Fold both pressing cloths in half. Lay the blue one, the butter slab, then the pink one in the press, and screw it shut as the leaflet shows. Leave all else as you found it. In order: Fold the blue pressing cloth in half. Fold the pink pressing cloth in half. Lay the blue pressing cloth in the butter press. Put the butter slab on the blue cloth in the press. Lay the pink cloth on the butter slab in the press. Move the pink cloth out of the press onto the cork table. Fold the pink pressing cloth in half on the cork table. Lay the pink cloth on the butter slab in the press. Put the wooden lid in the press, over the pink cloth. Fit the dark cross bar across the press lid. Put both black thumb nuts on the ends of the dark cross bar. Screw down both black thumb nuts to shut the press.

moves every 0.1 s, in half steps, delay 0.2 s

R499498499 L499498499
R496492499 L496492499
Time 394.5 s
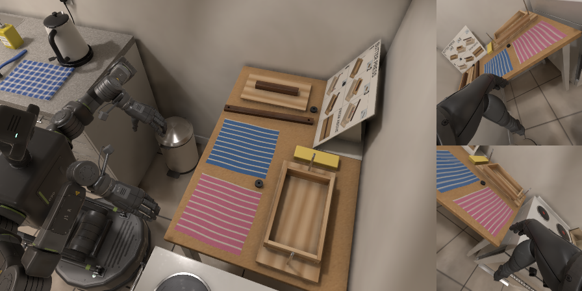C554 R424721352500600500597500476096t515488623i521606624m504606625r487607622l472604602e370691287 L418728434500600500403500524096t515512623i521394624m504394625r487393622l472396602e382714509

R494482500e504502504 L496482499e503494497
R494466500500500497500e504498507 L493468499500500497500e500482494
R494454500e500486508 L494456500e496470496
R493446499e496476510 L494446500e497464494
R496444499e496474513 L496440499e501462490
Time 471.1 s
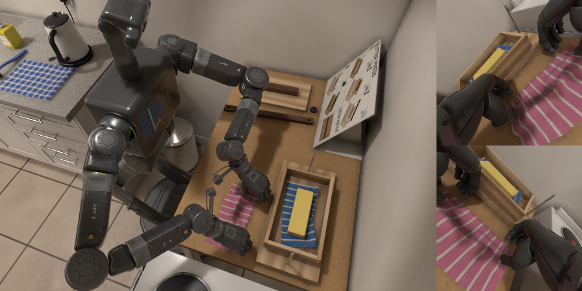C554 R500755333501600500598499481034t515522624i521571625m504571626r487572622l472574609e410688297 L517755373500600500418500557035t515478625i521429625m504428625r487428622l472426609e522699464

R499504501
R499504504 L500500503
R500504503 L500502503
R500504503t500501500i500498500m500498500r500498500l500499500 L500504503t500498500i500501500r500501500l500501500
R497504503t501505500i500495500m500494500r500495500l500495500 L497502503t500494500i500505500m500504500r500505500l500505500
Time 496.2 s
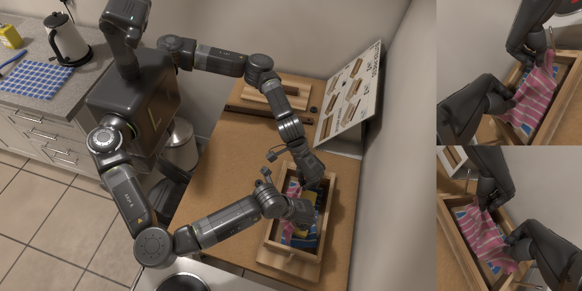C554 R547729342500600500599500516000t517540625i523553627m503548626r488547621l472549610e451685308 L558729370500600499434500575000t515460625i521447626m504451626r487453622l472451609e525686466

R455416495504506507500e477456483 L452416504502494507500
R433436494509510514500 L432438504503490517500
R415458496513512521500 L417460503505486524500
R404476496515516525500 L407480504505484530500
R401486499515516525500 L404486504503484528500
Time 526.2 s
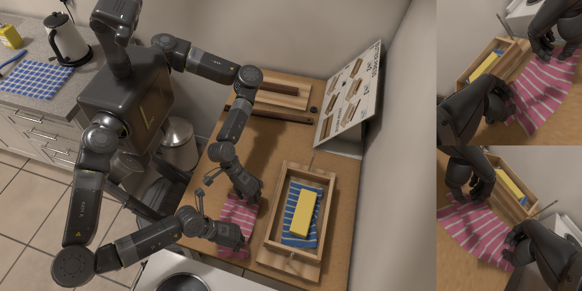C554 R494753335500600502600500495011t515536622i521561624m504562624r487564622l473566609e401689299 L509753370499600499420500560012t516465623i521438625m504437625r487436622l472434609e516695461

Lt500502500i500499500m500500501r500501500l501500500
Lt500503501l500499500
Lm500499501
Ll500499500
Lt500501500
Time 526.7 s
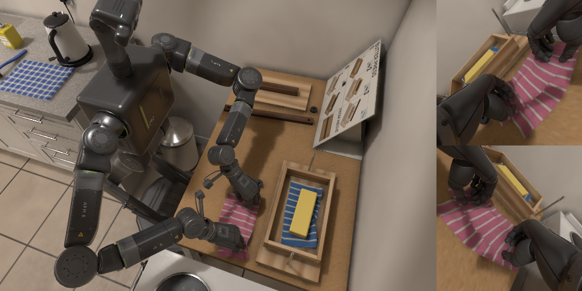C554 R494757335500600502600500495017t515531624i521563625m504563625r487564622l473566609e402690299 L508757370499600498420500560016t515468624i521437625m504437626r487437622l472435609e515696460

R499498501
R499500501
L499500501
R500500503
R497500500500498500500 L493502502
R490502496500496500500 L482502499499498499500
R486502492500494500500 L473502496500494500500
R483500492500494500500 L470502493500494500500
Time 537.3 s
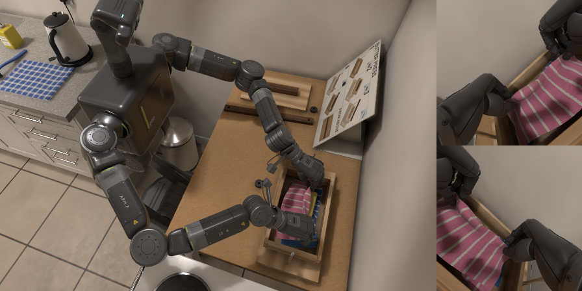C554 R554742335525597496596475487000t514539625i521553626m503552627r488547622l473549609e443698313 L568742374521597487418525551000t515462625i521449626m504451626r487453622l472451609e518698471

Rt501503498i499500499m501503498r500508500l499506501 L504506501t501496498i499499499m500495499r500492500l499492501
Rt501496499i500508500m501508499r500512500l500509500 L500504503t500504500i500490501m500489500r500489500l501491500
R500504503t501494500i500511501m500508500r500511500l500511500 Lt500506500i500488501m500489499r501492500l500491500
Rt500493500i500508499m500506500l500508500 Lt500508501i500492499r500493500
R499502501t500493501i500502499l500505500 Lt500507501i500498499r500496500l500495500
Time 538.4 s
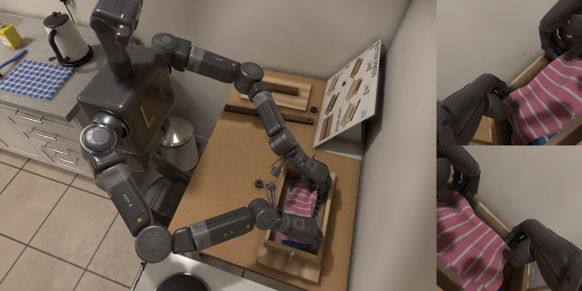C554 R557744334525597496596474487011t515535623i521561625m504561625r488561622l472563609e446699315 L571744373522596486418526551010t516465624i521440626m504440625r487439622l473437610e517698469

Rt500487501 Lt499513501r500495500
R497498503t500486501 L496496504t499514501
R493484504 L493482504t499513501
R490466504t501490502 L492466506t500510501
R493446504t501495501 L494446506
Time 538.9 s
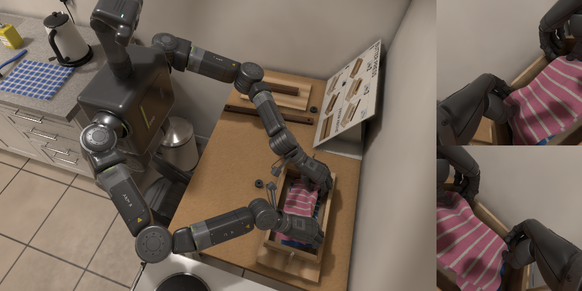C554 R557744334525597496596474487021t515529624i521565625m504565625r488565622l472567609e446699315 L571744373522596486418526551021t515471623i521435626m504435625r487435622l473433610e517698469

R496434504t500505500e501468490 L496436504t501491499i500504499m500501500r500506500l500505500
R497434503t500508499e503468491 L497434503t500497500i499500500m500499500r500504500l500503500
R499444501e501472493 L499444501t500493500i500499500m500499500r500499500l500499500
R500466503 L499466501t500498500i500499500m500501500
R499486501500500500500 L500486503t501492499i500504499m500503500
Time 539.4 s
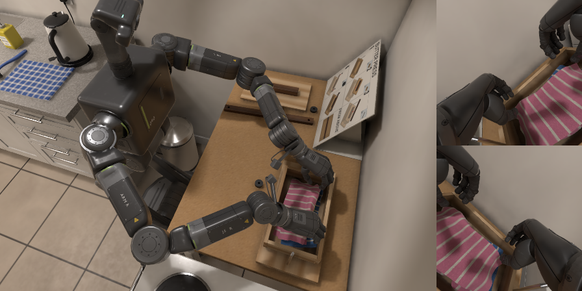C554 R556732334525597496596474487026t515524625i521565625m504565625r488566622l472568609e445694313 L570732374522597486418526551025t515476624i521437625m504435625r487438622l473436610e519693470

Rt499501500 Lt500498500i500499500m500500501
Lm500499500
hold
Lt500502501i500496501m500498500
Lt500512502i501487502m500491501r501507496l501502499
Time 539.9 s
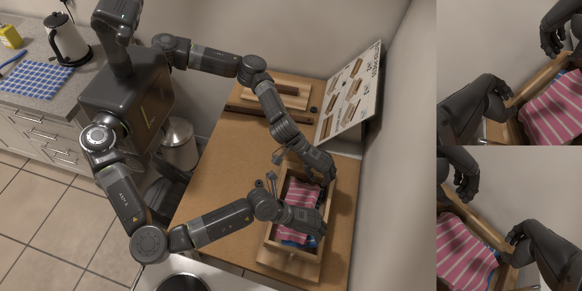C554 R556728334525597496596474487023t515528624i521565625m504565625r488566622l472568609e446692312 L570728374522597486418526551021t515471624i521436625m504435626r487434622l473432610e519691470

Lt500522502i502471502m501479503r502520481l504516492
Lt500533499i502468499m502466501r503527460l507528475
Lt500527498i502477497r501517457l506525458
Lt500517497i501487496m502482498r501505466l503512463
Lt500509498m501490498r500500486
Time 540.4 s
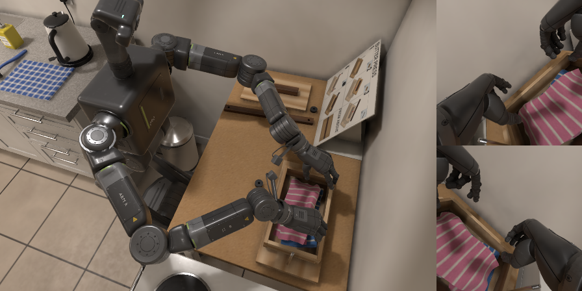C554 R556728334525597496596474487022t515528624i521565625m504565625r488566622l472568609e446692312 L570728374522597486418526551077t515498626i523404627m505408628r489459592l478456593e519691471

Lr500500496l499498492
Lt500503499m500497499r500500498l500500496
Lr500500498l500499497
Rt500498501i500503501m500501501 Lr500500498l500500498
Rt500488502i501515503m500509502r500493496l501498499 Lr500500498
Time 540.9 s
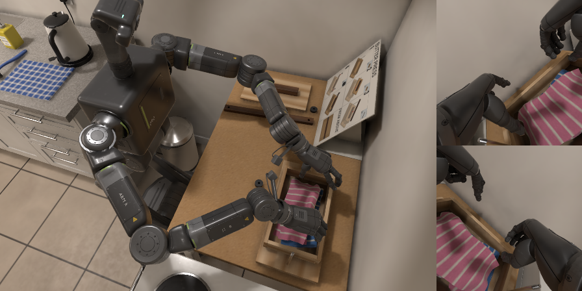C554 R556728334525597496596474487022t515528624i521565625m504565625r488566622l472568609e446692312 L570728374522597486418526551096t515512623i523399626m506394625r490460569l479461562e519691471

Rt500474502i501525502m501523503r502478480l504484492
Rt500466498i502533498m502533500r502475462l507474477 Lr500499499
Rt501471496i502525496m502532498r500483455l506475460
Ri501516496r500496467l503487463
Rr500500484l500498477
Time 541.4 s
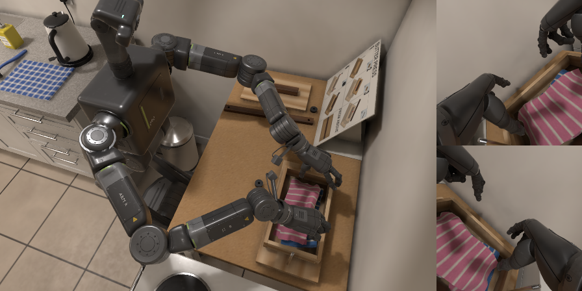C554 R556728334525597496596474487079t515500626i523596627m505592628r488541593l477545594e446692312 L570728374522597486418526551096t515512623i523399626m506394625r490460567l478461560e519691470

Ri500502500r501500497l500500492
Rr501500498l501500498
Rr501500498l501500498
Rr500501497
Rr500500498l500500498
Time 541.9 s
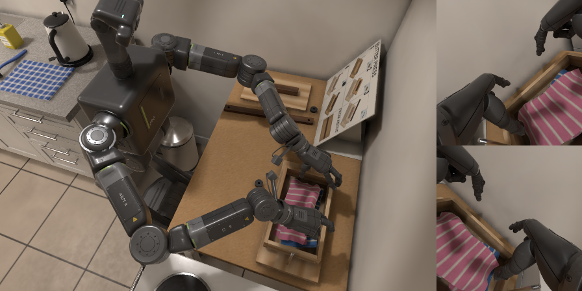C554 R556728334525597496596474487096t516488623i523606624m506606625r490540568l479538563e446692312 L570728374522597486418526551096t515512623i523398626m506394625r490460566l478461560e519691470

Rl500500498
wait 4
R477496503500498503500t500504501i500499500m500499500 L493474530501488501500t500496501i500498499m500501500
R456496502500494506500t499513502i500493501m500493500 L491456561500478503500t500488502i500504500m500507500
R443496501500492506500t499517502i500488501m500488500 L489464592499466504500t500483502i500509500m500512500e509488562
R443498501500492506500t500515501i500486501m500488500 L485494611497460506500t500486501m500512500e505502569
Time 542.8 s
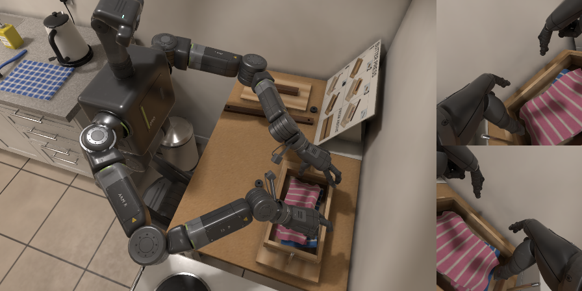C554 R553728334524597497596476488096t516490623i523604625m506606625r490540566l479539560e445692312 L570725377522597487415525547096t515510623i523400626m506394625r490460566l478461560e520690471

R446498501499492507500t500511500i500488500m500488500 L485512619497456509500t500490500m500512500e500512572
R448498499500492508500t500511500i500489500m500488500 L488518619497456509500t500490500i500505499m500512500e495514571
R445498499500494508500t500513500i500490500m500488500 L486520620497456509500t500496499i500509499m500512500e493514568
R445498499502494507500t500506500i500489500m500488500 L485518619499456507500t500496500i500510500m500505500e491512567
R445498499500492506500t500503500i500495500m500490500 L483518620499456507500t500497500i500504500m500505500e487512565
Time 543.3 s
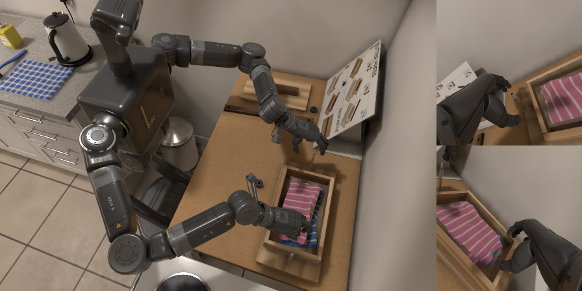C554 R539728334519598498598481495060t515511625i523585626m506587625r490540566l479539560e434690306 L566725404520598492403521514063t515490625i523411626m506414625r490460566l478461560e521691489

R445496499499492507500t500502500i500495500m500495500 L485516619500456508500t500501500m500501500e485510564
R445496499499492507500i500497500m500497500 L486516620499456510500t500496500i500501500m500503500r500500499l501500499e483508564
R445498499500492508500t500500499i500498500 L486520620497454509500t500499500e480508564
R446498498502492507500t500506499i500496499m500495499r500501499l500501498 L486518620499454507500t500497500
R446496498502492507500t500502500i500499500m500499500r500501500l500500499 L485518619499456507500t500492499i500505499m500505499r500500498l500500498
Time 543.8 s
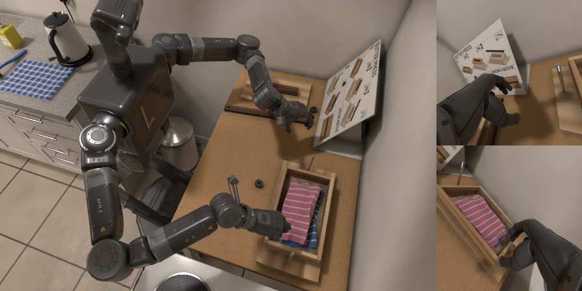C554 R525728333513599499599487501043t515518625i523575626m506575625r490540566l479539560e424687301 L563730434516599497404515477054t515487625i523418626m506420625r490460566l479461560e517694506

R448498494500492508500t500501500 L485518616499458507500t500499500i500501500m500501500r500500501l500500501
R449496487500492508500r500500501l500500501 L486516618499456507500i500501500m500499500r500500501l500500501
R453494477500492508500 L485516619499456507500e467492563
R463490467499492507500 L486518618497456509500
R477488458500492506500 L486516618497456509500
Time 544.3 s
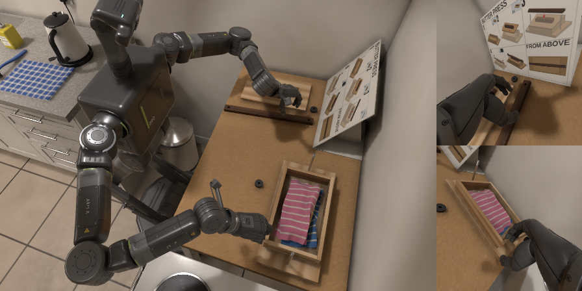C554 R512728331507600500599493508039t515519624i523574626m506574625r490540566l478539559e413684299 L559735464511599500420509441049t515484624i523420625m506422625r490460566l479461560e510695523

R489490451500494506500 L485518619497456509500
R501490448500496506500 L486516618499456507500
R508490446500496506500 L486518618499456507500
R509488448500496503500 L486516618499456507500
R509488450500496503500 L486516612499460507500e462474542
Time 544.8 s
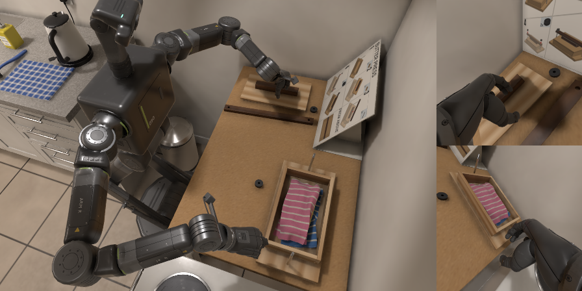C554 R508725319502600500599498513040t515519624i523574626m506574625r490540566l478539560e407682298 L555739494504600500447502415050t515485625i523420625m506421625r490460566l479461560e499693538

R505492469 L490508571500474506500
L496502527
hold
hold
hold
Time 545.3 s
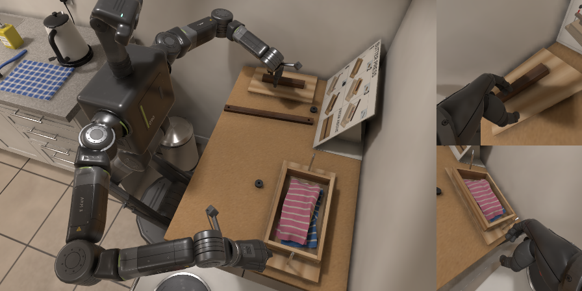C554 R510724311500600500599500516040t515519624i523574626m506574625r490540566l478539560e409681298 L553742512500600500468500405050t515485625i523420625m506421625r490460566l479461560e492688546

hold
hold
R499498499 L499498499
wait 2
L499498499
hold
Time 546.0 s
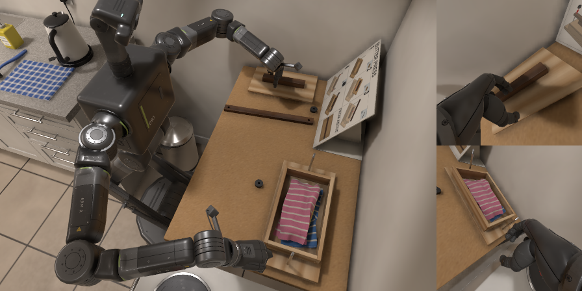C554 R510724311500600500599500516040t515519624i523574626m506574625r490540566l478539560e409682298 L553742512500600500468500405050t515485625i523420625m506421625r490460566l479461560e492689546

hold
L517498522
L536498546
L548498560
L543498556
L527498535
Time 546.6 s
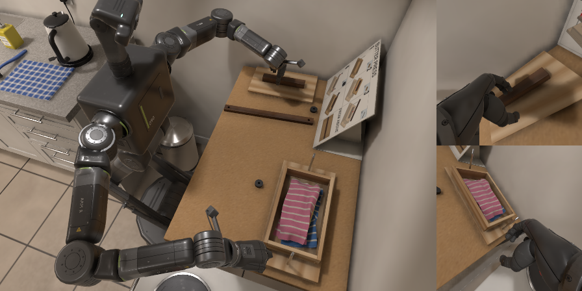C554 R510724311500600500599500516040t515519624i523574626m506574625r490540566l478539560e409682298 L557742517499600500468500405050t515485625i523420625m506421625r490460566l479461560e492688547

R499500499
L500498500
hold
L497498500
hold
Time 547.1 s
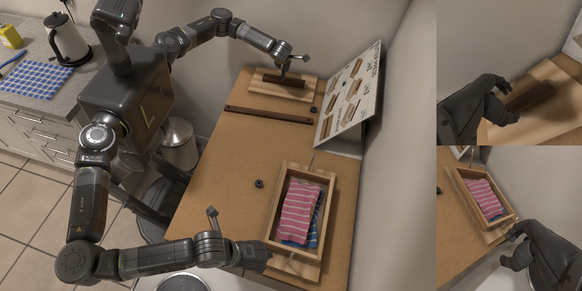C554 R510724311500600500599500516040t515519624i523574626m506574625r490540566l478539560e409682298 L563742523500600500468500405050t515485625i523420625m506421625r490460566l479461560e492688547

L499500501
L500516500
L500532500
L499538499
L497534500t500497500i500503500m500503500
L497532500t500495500i500505500m500505500
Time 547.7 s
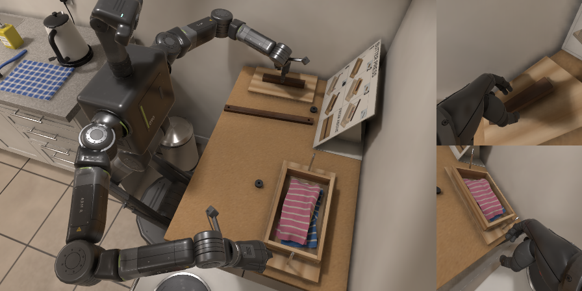C554 R510724311500600500599500516040t515519624i523574626m506574625r490540566l478539560e409682298 L563747523500600500468500405050t515485625i523420625m506421625r490460566l479461560e492689547

L500528500m500505500
L500516500t500495500i500505500m500505500
Li500502500m500502500
L497498500t501487497i500507499m500506498r500500498l500500498
Lt500497500i500504500m500504500r500500499l500501500
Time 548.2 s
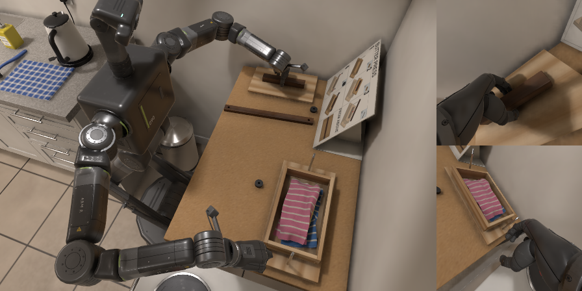C554 R510724311500600500599500516040t515519624i523574626m506574625r490540566l478539560e409682298 L563754523500600500468500405038t515480625i523426625m506427625r490460566l479461560e492691546

Lt500497500i500505500m500504500r500499500
Lt500498500i500501500m500501500r500500501l500500501
L500498500t501484496i499506498m500506498r500500498l501499498
Lt502473491i499511497m500511496r500500497
Lt503472489i499513496m499512495l501499497
Lt503471489i499515496m499514495r500500497l501500497
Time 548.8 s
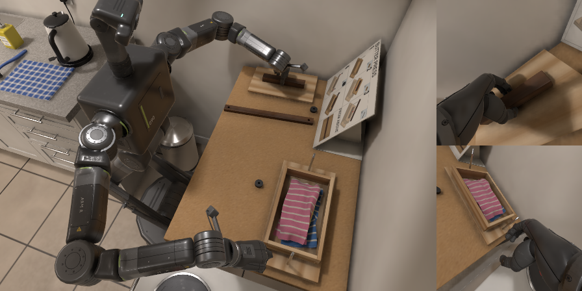C554 R510724311500600500599500516040t515519624i523574626m506574625r490540566l478539560e409682298 L562754523500600500468500405029t516474624i523431625m506430625r490460565l479461559e492691546

Lr500500497
Ll500500498
Lr500500497l500500498
hold
Lr500499497l500499498
L494480500
